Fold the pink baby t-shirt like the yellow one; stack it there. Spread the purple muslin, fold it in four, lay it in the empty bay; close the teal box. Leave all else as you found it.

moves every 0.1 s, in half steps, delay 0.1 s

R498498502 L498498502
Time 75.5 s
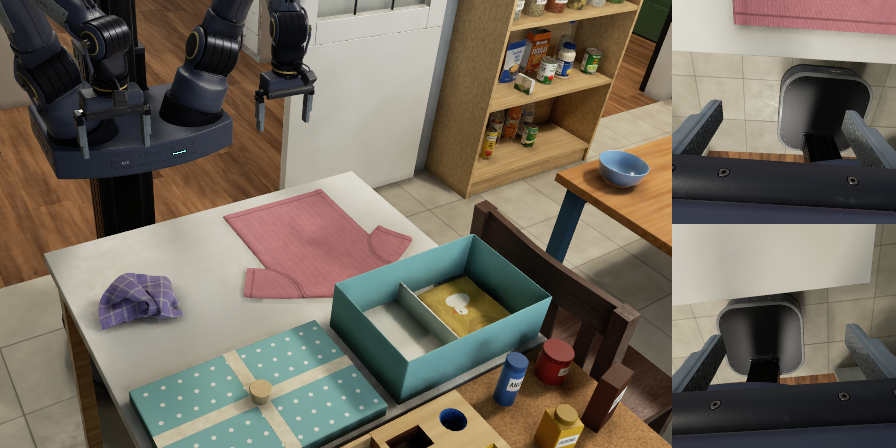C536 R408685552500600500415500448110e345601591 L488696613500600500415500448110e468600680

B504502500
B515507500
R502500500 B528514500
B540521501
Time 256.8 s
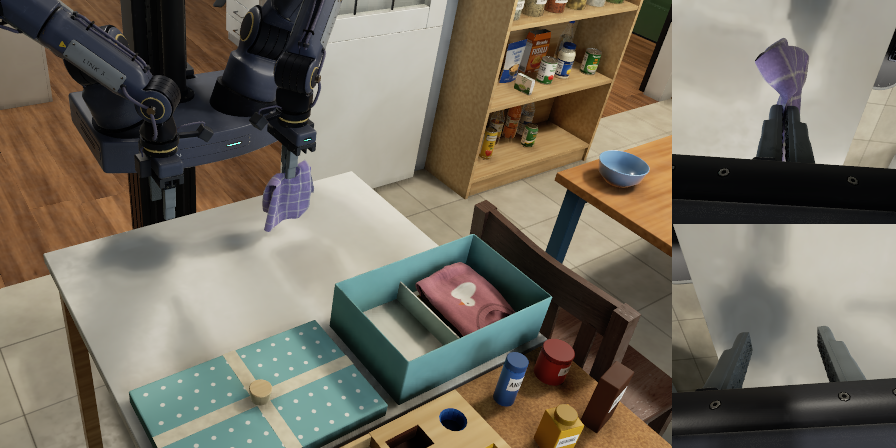C536 R434702529499600500553501415060e370600533 L493696562500600500441500581003e513585618

L497488508
hold
hold
hold
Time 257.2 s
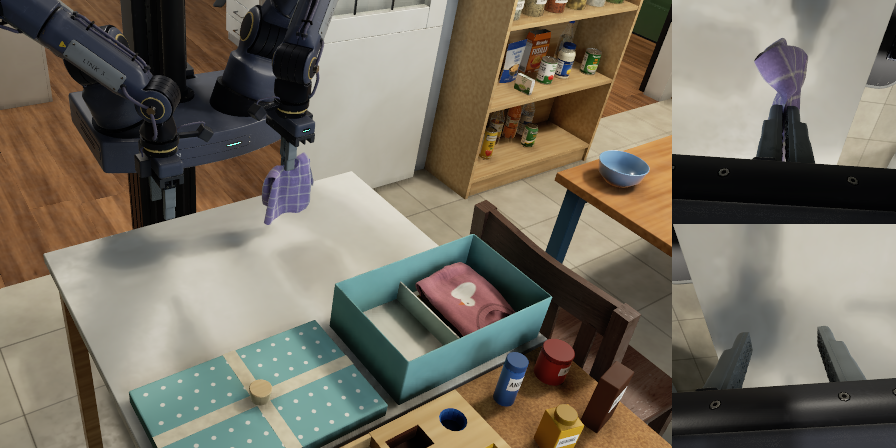C536 R434702529499600500553501415060e370600533 L493694563500600501441499581003e513584619

hold
hold
hold
hold
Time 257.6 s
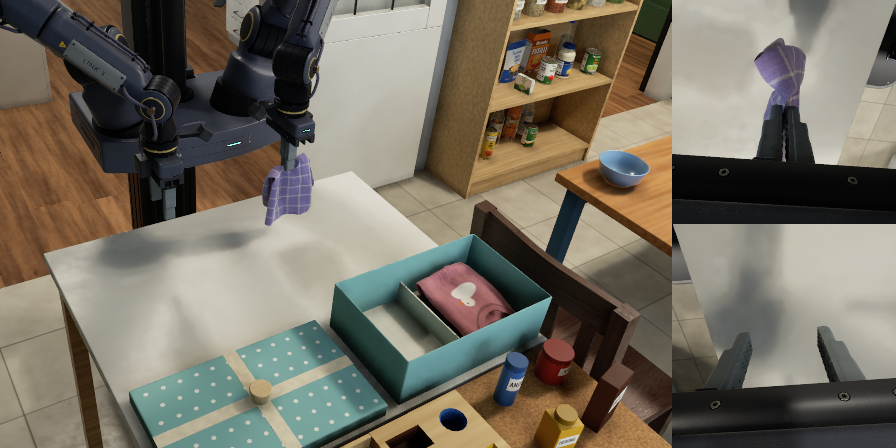C536 R434702529499600500553501415060e370600533 L493694563500600501441499581003e513584619

hold
hold
hold
hold
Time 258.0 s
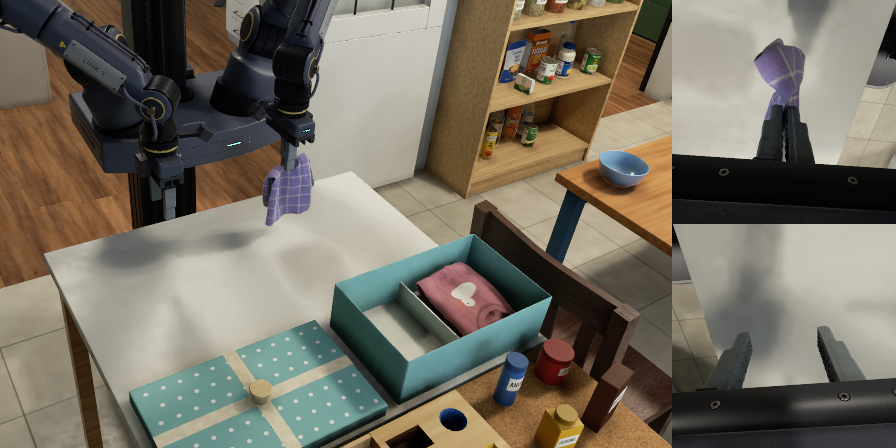C536 R434702529499600500553501415060e370600533 L493694563500600501441499581003e513584619

B504500500
B514501500
B527502500
B539503500
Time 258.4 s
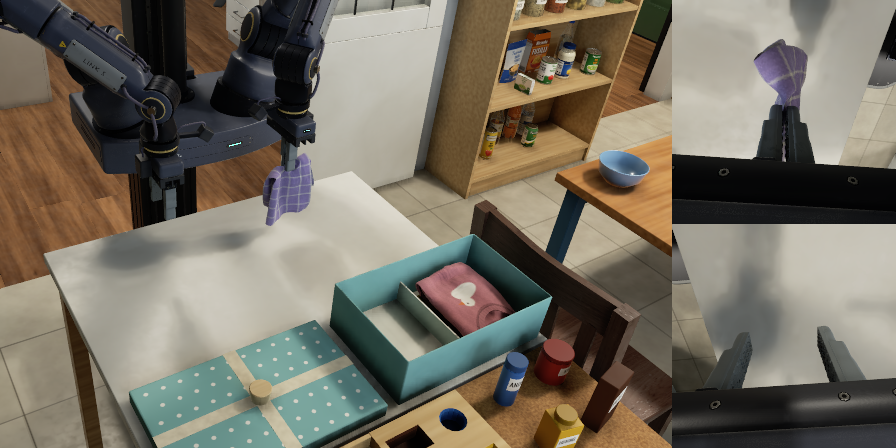C536 R436702527499600500553500415060e374600528 L495694561500600500441500581003e517584614

L504502498 B548504500
B555504500
B560504500
B564505500
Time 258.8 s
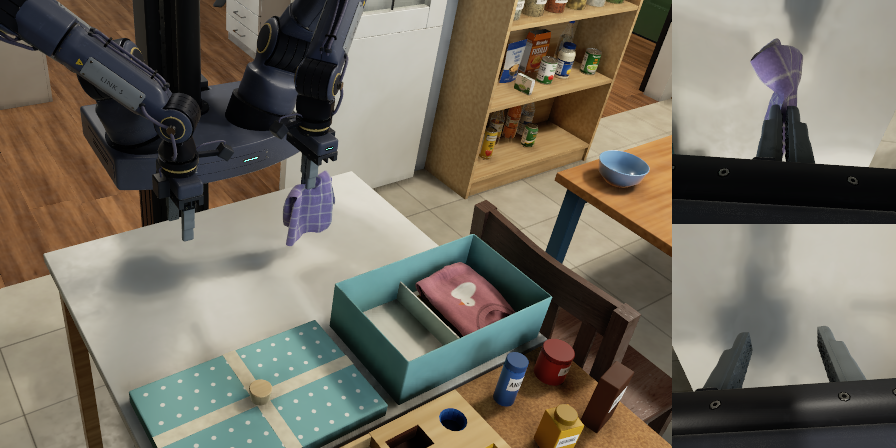C536 R449702509499600500553500415060e388600509 L508694543500600501441500581003e530584595

B561505499
B558505499
B554504500
B544503500
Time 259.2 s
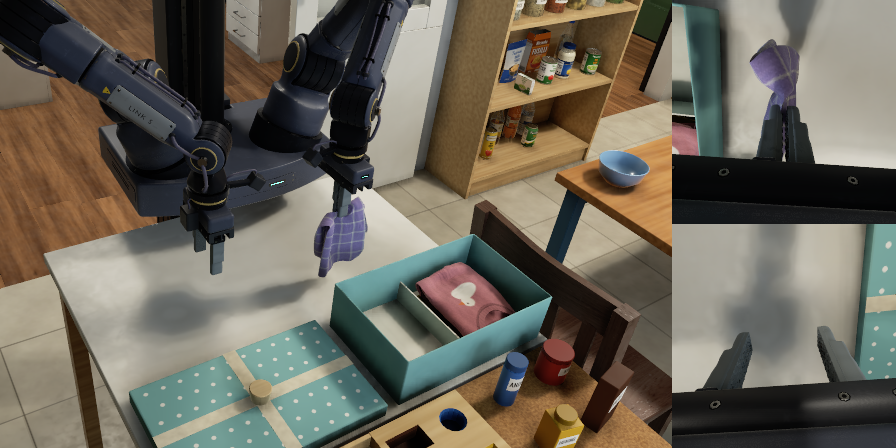C536 R465702487499600500553501415060e402599489 L524694520500600501441499581003e545584574

B535502500
B523502500
B510501500
hold
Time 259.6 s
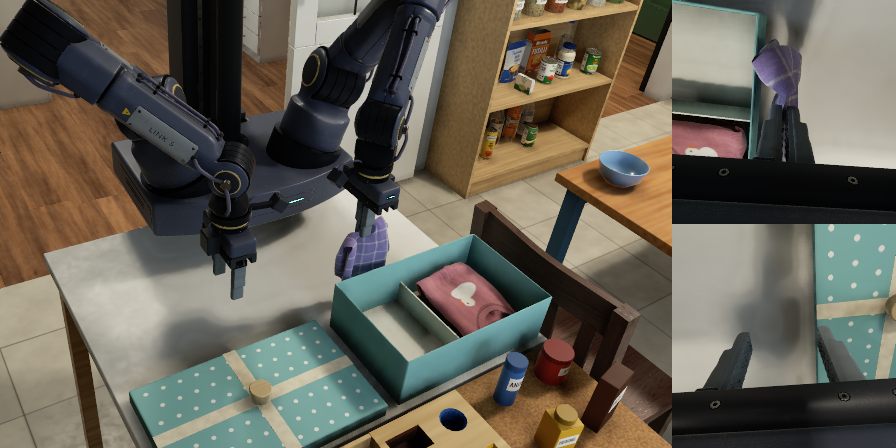C536 R473702476499600500553501415060e409599480 L532694509500600501441499581003e552584565

hold
hold
hold
hold
